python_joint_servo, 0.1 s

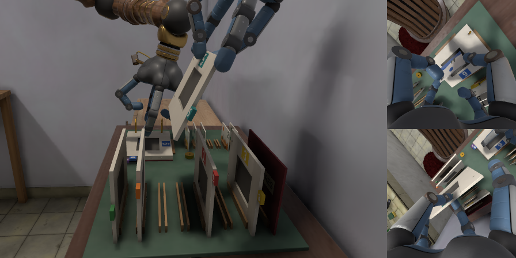R joints 30 96 -97 76 115 -102 46, 695 -171 1182, -42 0 -91, 91 0 -42, 0, tips 0 -10 178, 116 0 177, 0 9 179, -116 0 177. L joints 36 72 -97 99 85 -92 -25, 592 104 970, -26 0 -97, -1 100 0, 85, tips 0 52 179, 34 0 132, 0 -53 180, -35 0 132. Torso joints 454. Base. Camera 613 -627 1217, 13 93 -34, 99 -12 5
right.servo_j([0.529, 1.684, -1.700, 1.323, 2.015, -1.783, 0.794])
right.gripper.move(0.000)
right.move_thumb(0.000, -0.010, 0.178)
right.move_index(0.116, 0.000, 0.177)
right.move_middle(0.000, 0.009, 0.179)
right.move_ring(-0.116, 0.000, 0.177)
left.servo_j([0.633, 1.260, -1.699, 1.725, 1.477, -1.606, -0.441])
left.gripper.move(0.085)
left.move_thumb(0.000, 0.052, 0.179)
left.move_index(0.034, 0.000, 0.132)
left.move_middle(0.000, -0.053, 0.180)
left.move_ring(-0.035, 0.000, 0.132)
torso.move(0.454)
base.move(0.000, 0.000, 0.000)

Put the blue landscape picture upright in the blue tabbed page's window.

right.servo_j([0.528, 1.684, -1.700, 1.322, 2.015, -1.784, 0.794])
right.move_thumb(0.000, 0.011, 0.164)
right.move_middle(0.001, -0.022, 0.156)
left.servo_j([0.645, 1.250, -1.698, 1.721, 1.483, -1.600, -0.459])
left.gripper.move(0.070)
left.move_thumb(0.000, 0.050, 0.178)
left.move_middle(0.000, -0.050, 0.180)
